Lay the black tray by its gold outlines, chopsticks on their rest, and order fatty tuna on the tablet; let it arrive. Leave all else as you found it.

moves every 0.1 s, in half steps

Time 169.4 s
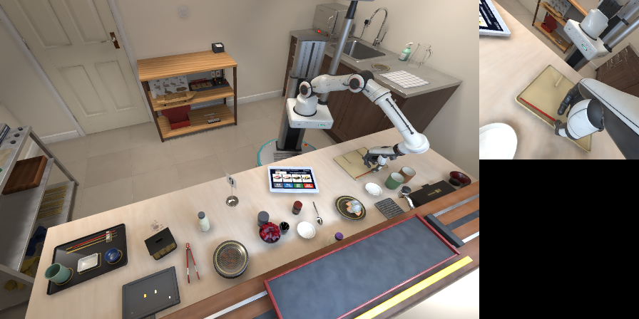C545 R699735464506599487457515589000t515558673i526583657m509562605r486557594l470556585e663629527

R498506500
R498506500t500501499
R498508502
R498498502t497501499
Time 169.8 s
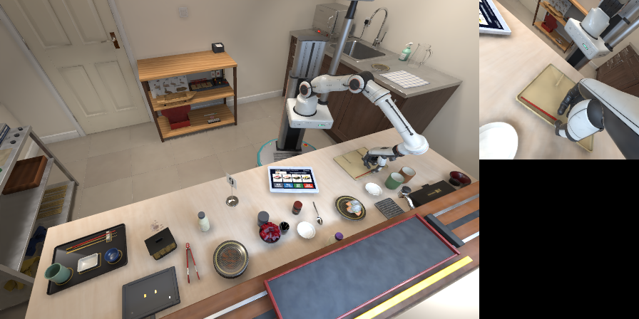C545 R699736464506599487457515589000t515558673i526583657m509562605r486557594l470556585e663630526

Rt496499499
Rt496500499
Rt501501500
Rt504501501
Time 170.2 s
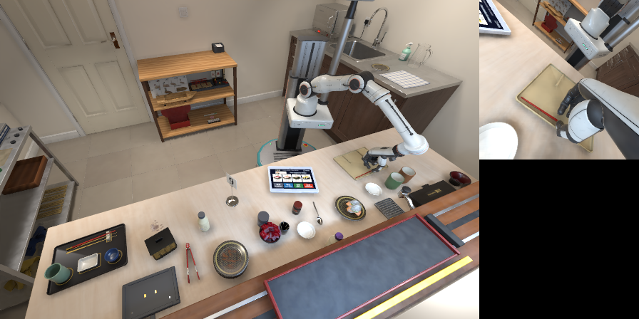C545 R699736464506599487457515589000t511558672i526583657m509562605r486557594l470556585e663630526

Rt504502500
Rt502501500
R497500503498500500500t501500500
R497504503t501501500
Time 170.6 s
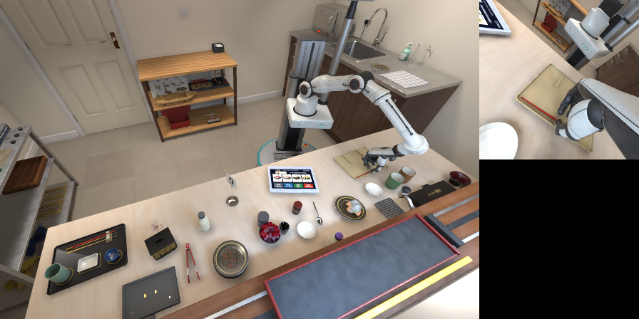C545 R699736464506599486457515589000t515560672i526583657m509562605r486557594l470556585e663630526

R498508502t501500500
R498508502500500498500
R498496500500500500500t496499499
R498492500500500500500t495493500
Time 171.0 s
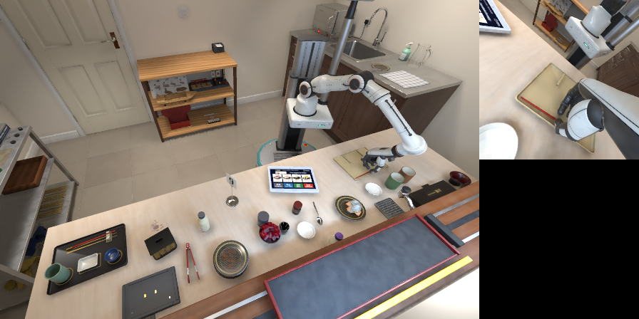C545 R699737464506599486457515589000t515561672i526583657m509562605r486557594l470556585e663630526

Rt496497499
Rt501501500
Rt501507498
Rt501505499
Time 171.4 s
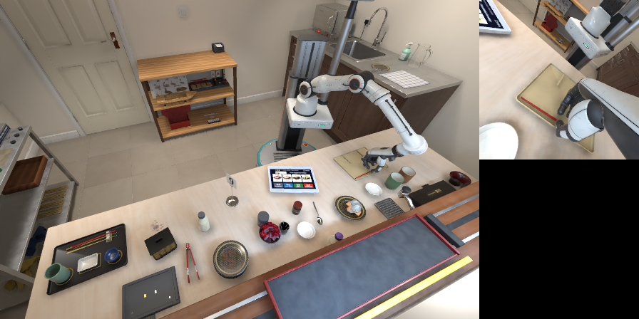C545 R699737464506599486457515589000t513560671i526583657m509562605r486557594l470556585e663630526

Rt502502499
R497502503t503499501
R497506503500500498500
R498506502t501498501
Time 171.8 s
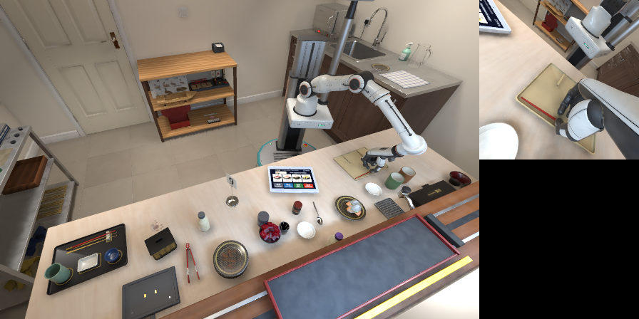C545 R699738464507599486457516589000t515562671i526583657m509562605r486557594l470556585e663630526

R498504500
R498498502t497500499
Rt496498499
Rt497496500
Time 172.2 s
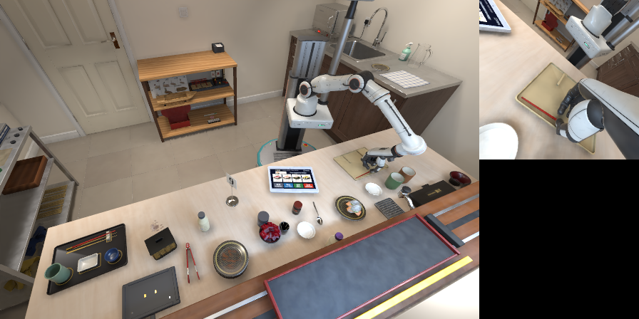C545 R699738464507599486457516589000t513562670i526583657m509562605r486557594l470556585e662630526

R498498500t499499501
Rt502502500
Rt501504498
R498498502t500503498
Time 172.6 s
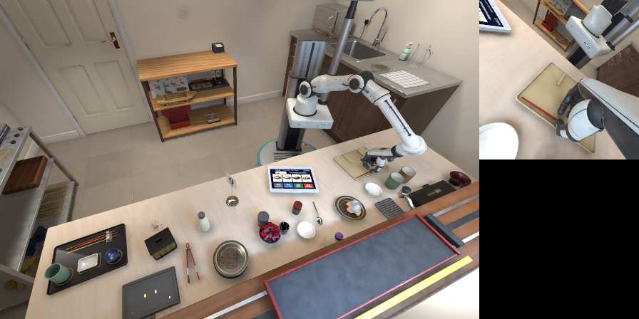C545 R699738464507599486457516589000t513562670i526583657m509562605r486557594l470556585e662630526

R495498507t499502499
R494498512
R493498514
R493498514
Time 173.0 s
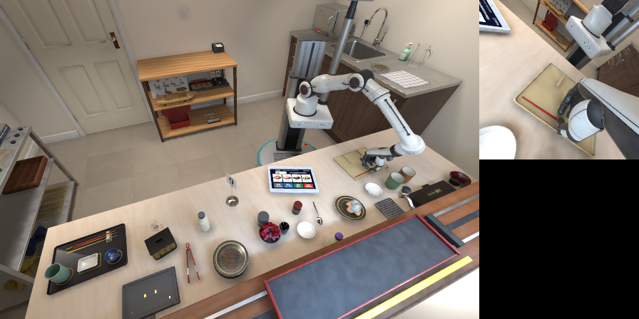C545 R698738465507599486457516589000t513564668i526583657m509562605r486557594l470556585e662628527

R493496514
R491498516
R493498514
R492496512
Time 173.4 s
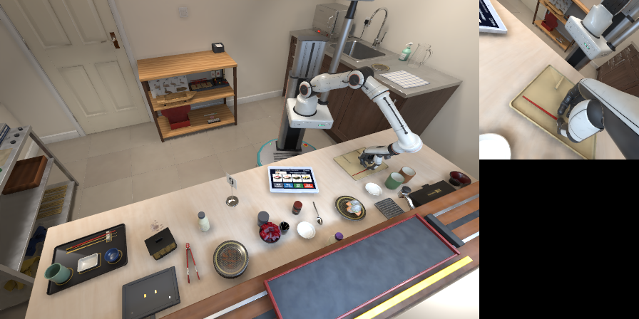C545 R696738468507599486457516589000t513565668i526583657m509562605r486557594l470556585e661625529

R494492512
R494490510
R497488505
R498488502
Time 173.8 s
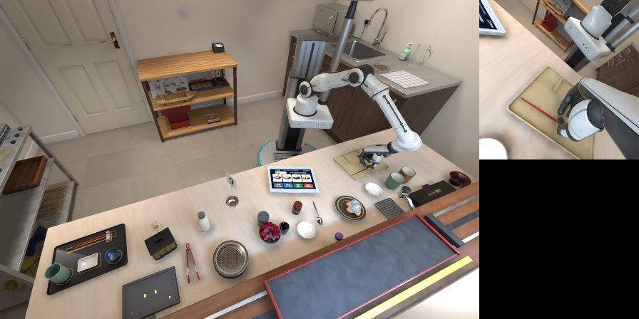C545 R696737470507599486457516589000t512564668i526583657m509562605r486557594l470556585e661623530

hold
R498496502
hold
hold
R500498502t505477505
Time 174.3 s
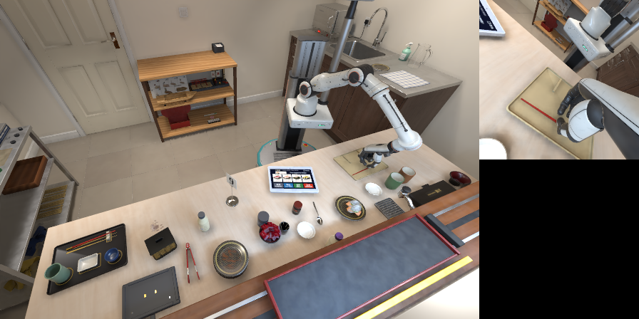C545 R696736470507599486457516589000t513563669i526583657m509562605r486557594l470556585e660622530

R502498502502500502500t509467498
R502498502t509473487
R504498499502500502500t505489484
R504496501502500502500t503502490
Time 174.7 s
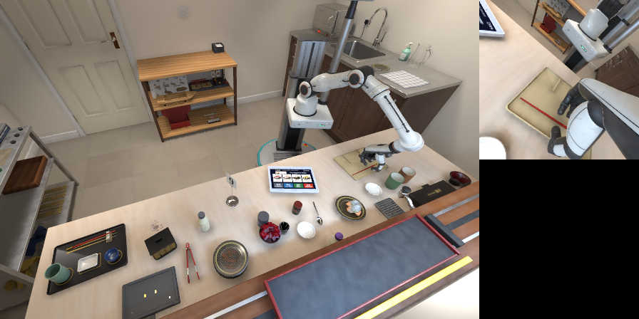C545 R697736470506599488457514589017t523534656i526583657m509562605r486557594l470556585e661624529

R502498502504500501500t502508497
R503498503504500501500t501510499
R502498502502500502500t500508500
Rt500505500
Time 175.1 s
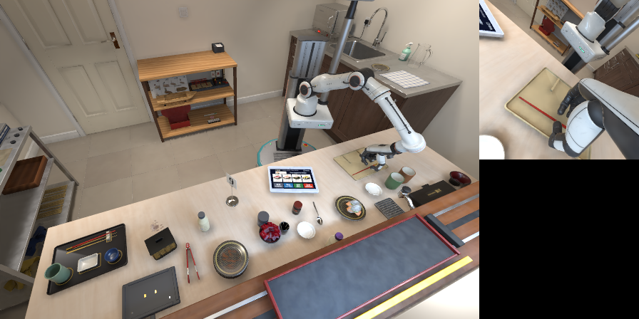C545 R697736470505599490457511590007t524544655i526583657m509562605r486557594l470556585e662627528

Rt500504500
Rt500504500
Rt500501499i500498499
Rt500502500i499500500
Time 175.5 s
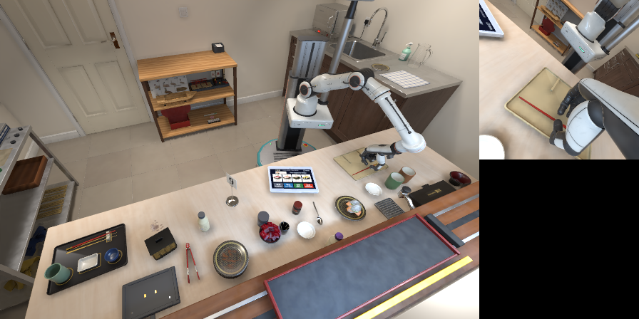C545 R698736470505599490457511590002t524548655i526583657m509562605r486557594l470556585e662627528

R499502504t500502499i500498499
R497506505t501506498i501495498m500500496r500500496l500500497
R497508505t500501500i500501500m500501500r499500500l500499500
R497508503i500502501m500500502r500500501l500500501
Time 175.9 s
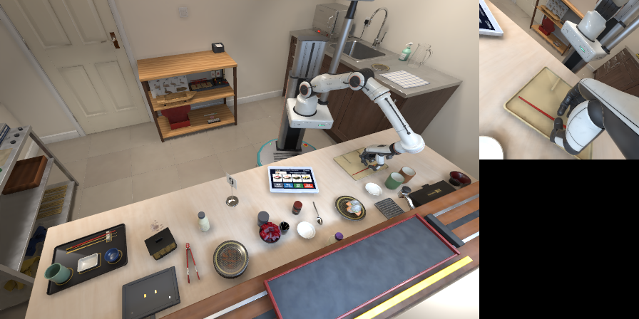C545 R697737471505599490457511590000t525552654i526580656m509562603r486557592l470555583e663627528

R498508502
R498508502m500500501
R498508502
R498508500
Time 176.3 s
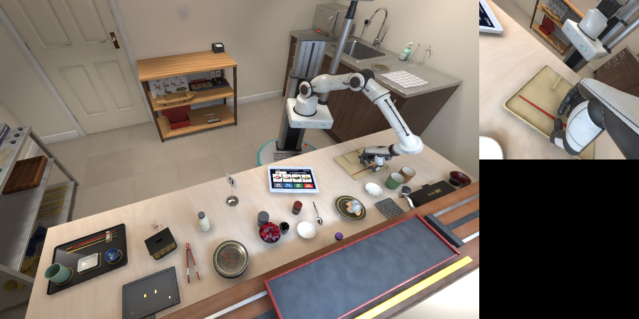C545 R697740471505599490457511590000t525551655i526583657m509562606r486557594l470555585e663628528

R498508500
R498508500500500500500
R498508502
R498508502
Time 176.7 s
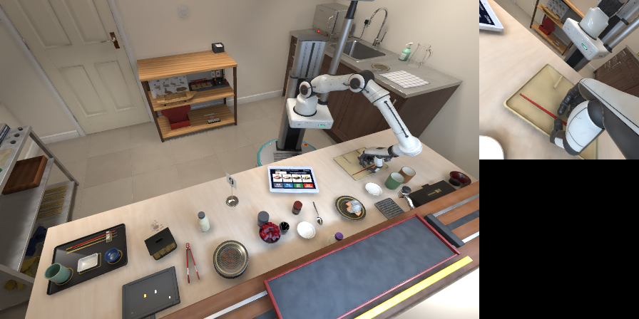C545 R697742471505599490457511590001t525550655i526583657m509562606r486557594l470556585e663629527

R498506502
R498504502
R498498502
Ri499500501
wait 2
Ri500501500
hold
R500498500t500504500i501496500
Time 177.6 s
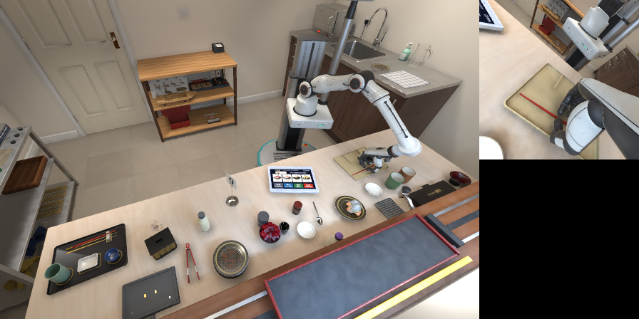C545 R697743471505599491457510590000t525551655i526583657m509562606r486557594l470556585e663629527

Rt500505500
Rt500505500i500495500
Rt500504500i500495500
R498498502t499503500i500495500
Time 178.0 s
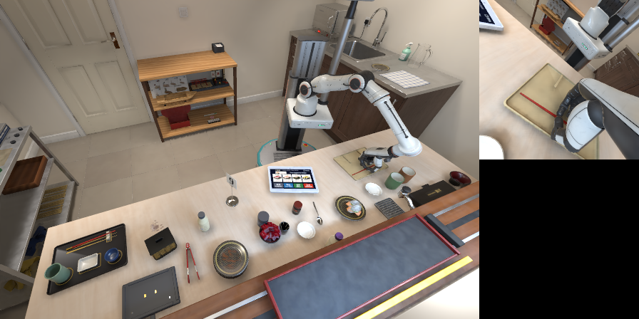C545 R697742471505599490457511590000t525556655i526577657m509562606r486557594l470556585e663630527

R498500502t500499500i500499500
Rt500502498i500498498m500500499r500500499l500500499
Rt501504497i501496497m500500496r500500496l501500496
Rt501506497i501495497m500499495l501501496
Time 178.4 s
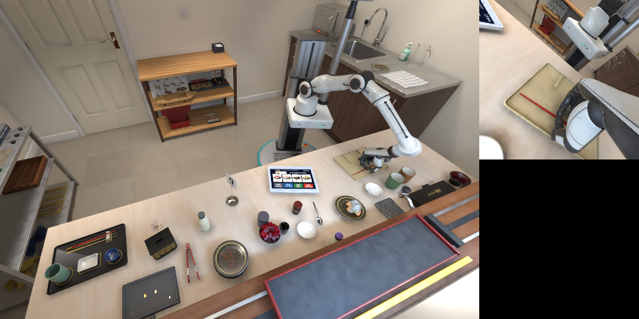C545 R697743471505599490457511590000t524555655i526577657m509562603r486557591l470556582e663630527

Rm500500495r500500496l501501496
Rm500500495r500500496l501501496
Rm500500496r500500496
Rm500500496r500501496l500501497
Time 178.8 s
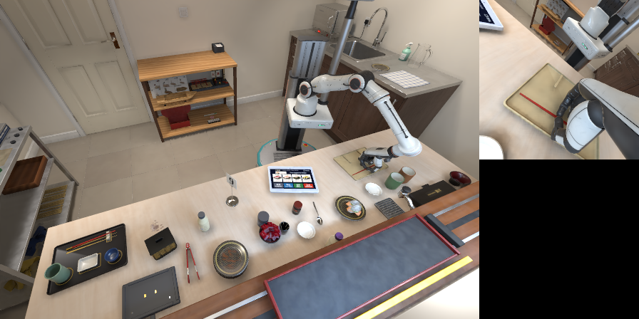C545 R697743471505599490457511590000t524555655i526577657m509561597r486557586l470557577e663630527

Rm500500496r500501496l500501497
Rm500500496r499501496l500501497
R498492502m500500496r499501497l500501497
R498476500
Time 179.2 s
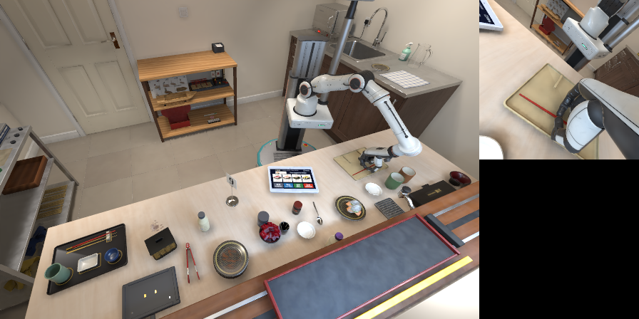C545 R697742471505599491457510590000t524555655i526577657m510562591r486558581l469559574e663629527

R496456501498498500500m500502498r500502498l500501498
R490434500497488503500
R478420501495480505500
R459414499493472506500m500501499r499502499
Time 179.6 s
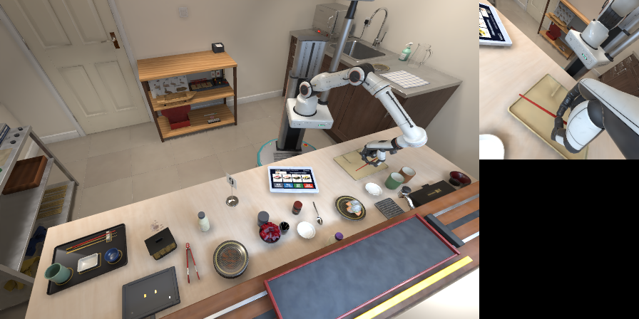C545 R695730471504599488450512586000t524555655i526577657m510563590r486560580l469559572e661622531

R440414499493466506500
R432422499491464506500
R428428500491464506500
R428432500492466508500
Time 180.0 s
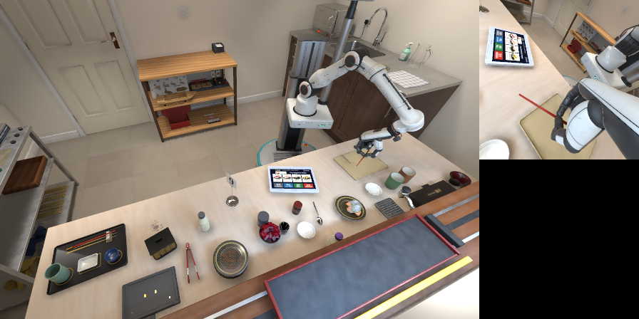C545 R680711470506598482427517566000t524555655i526577657m510564589r485561579l469559572e654606542

R428432498489466507500
R430434500489466507500
R428432500489464505500
R428432500489464505500
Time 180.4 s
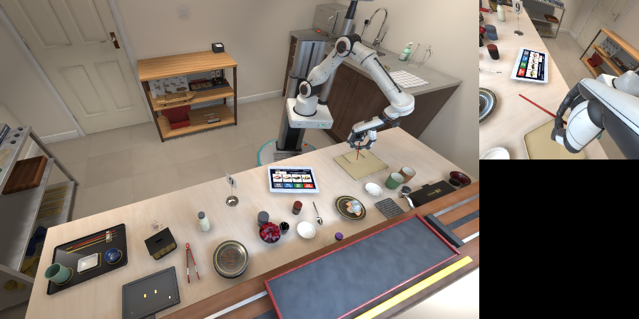C545 R665697469510596475412520543000t524555655i526577657m510564589r485561579l469559572e643594556

R428432498491466504500
R425430496490466502500
R426432498490468500500
R430436500490472500500
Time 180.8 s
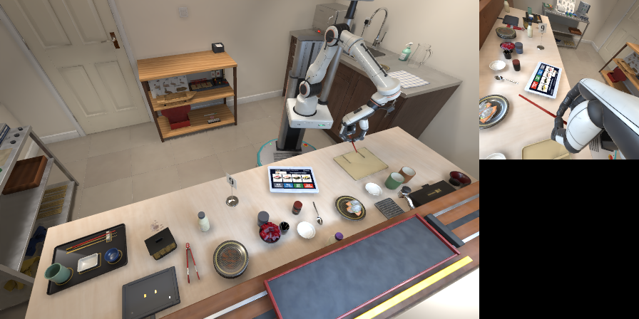C545 R652684468516595472405522520000t524555655i526577657m510564589r485561579l469559572e632586572

R440444499492476502500
R452454499494482501500
R465466498496488501500
R482482500
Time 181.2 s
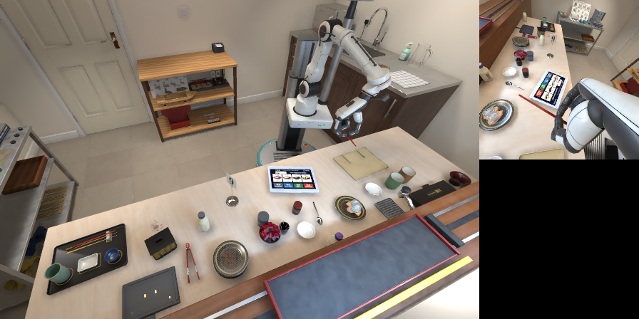C545 R641674467521593470403523504000t524555655i526577657m510564589r485561579l469559572e625584583

hold
hold
R498500500
hold
B501498500
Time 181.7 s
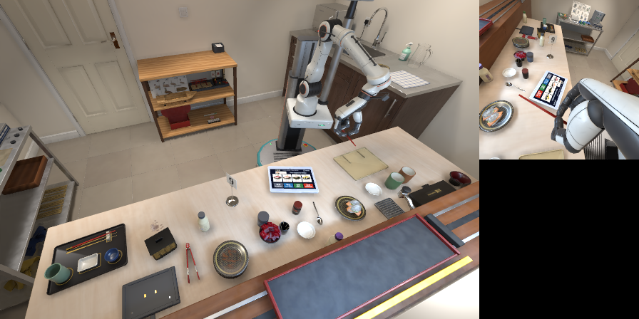C545 R641674467520593470403522505000t524555655i526577657m510564589r485561579l469559572e625584583

B502495500
B503490501
B505485501
B507480501
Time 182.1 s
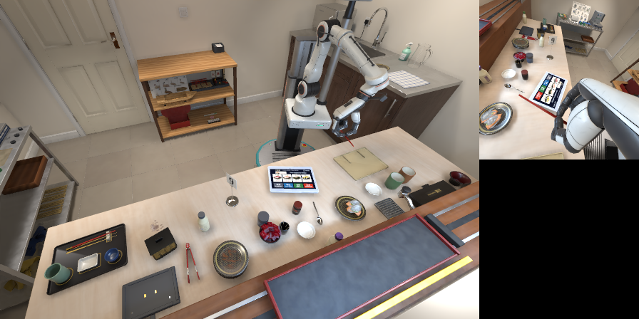C545 R638674467520593470403522505000t524555655i526577657m510564589r485561579l469559572e621584582

B509475501
B511471501
B512467501
Rt502507497i501495498 B514462502
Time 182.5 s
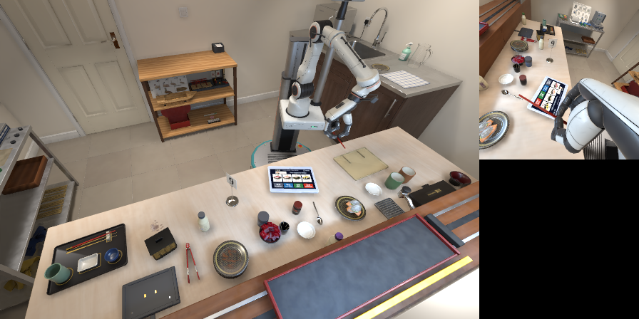C545 R627674463520593470403522505000t524555655i526577657m510564589r485561579l469559572e609584578

B515457502
B516454502
B518451503
B519448503
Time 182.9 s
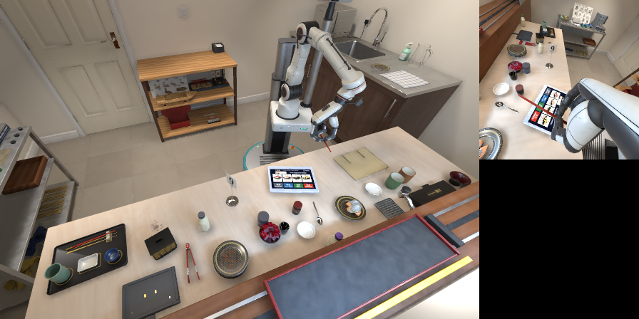C545 R609674457520593470403522504000t524556655i526577657m510564589r485561579l469559572e589584572

B520444502
B521441502
B522439503
B523436503
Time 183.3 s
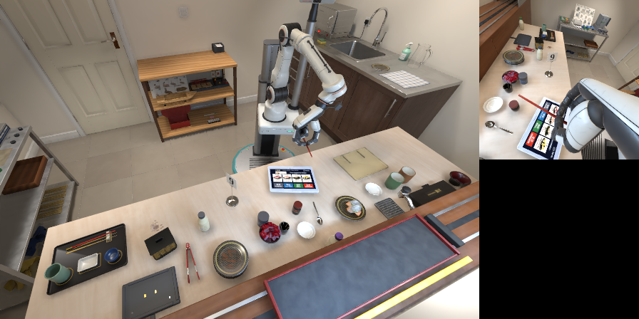C545 R582674448520593471403522503000t524556655i526577657m510564589r485561579l469559572e564584564

B524434503
B524433503
B525431504
B525430504
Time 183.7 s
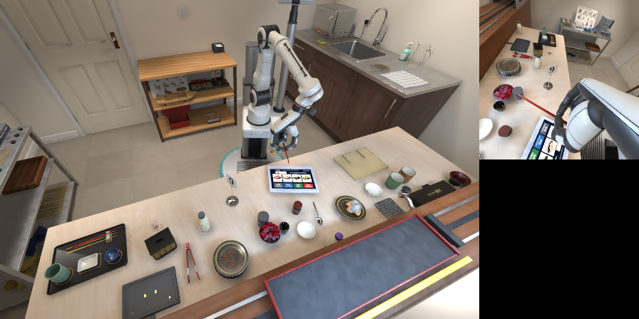C545 R554674439521593471402522502000t524556655i526577657m510564589r485561579l469559572e535584554

B525429503
B525429503
B526429503
B526430503
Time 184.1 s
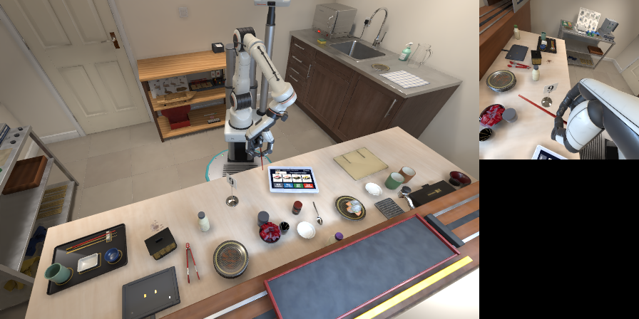C545 R524674429521593471402522501000t524556655i526577657m510564589r485561579l469559572e504584544

B525430503
B524432504
B524434504
B524435503
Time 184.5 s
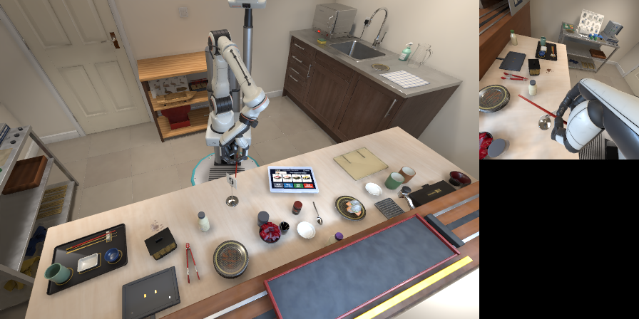C545 R499674420521593471403522500000t524556655i526577657m510564589r485561579l469559572e475584533

B523436503
B521439503
B520443502
B520445502
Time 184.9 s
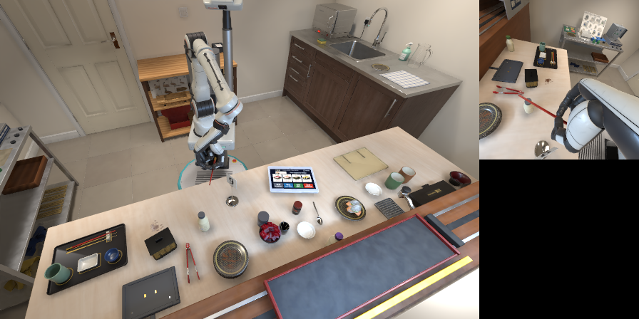C545 R473674410521593471402522499000t524556655i526577657m510564589r485561579l469559572e448584524

B519448502
B518450503
B516455502
B515459502
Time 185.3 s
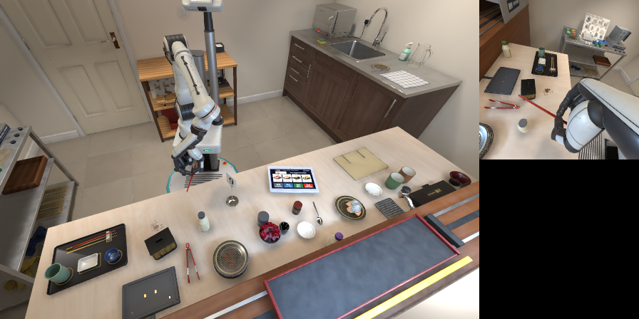C545 R450674401522593472403522498000t524556655i526577657m510564589r485561579l469559572e427584516

B513463502
B512467502
B510472501
B509476501
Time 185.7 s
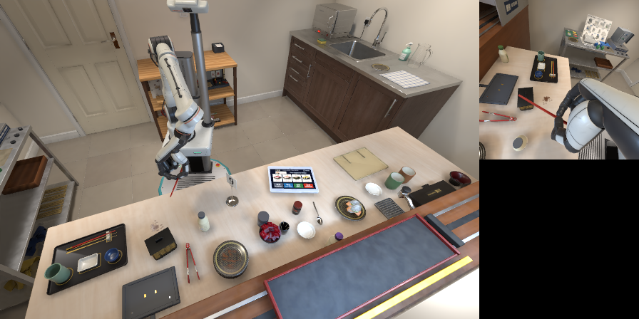C545 R436674396522593472403522498000t524556655i526577657m510564589r485561579l469559572e413584510

B507481501
B505486501
B503491500
B502495500
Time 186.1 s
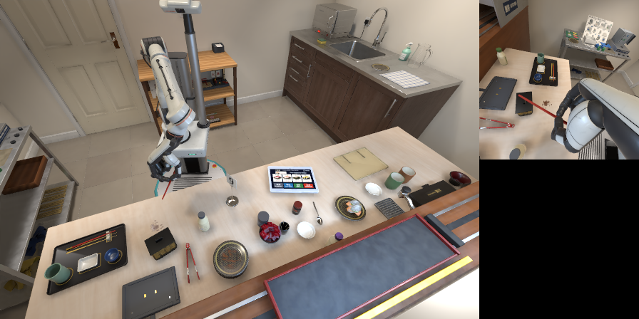C545 R430674393522593472403522498000t524556655i526577657m510564589r485561579l469559572e406584508

hold
hold
hold
hold
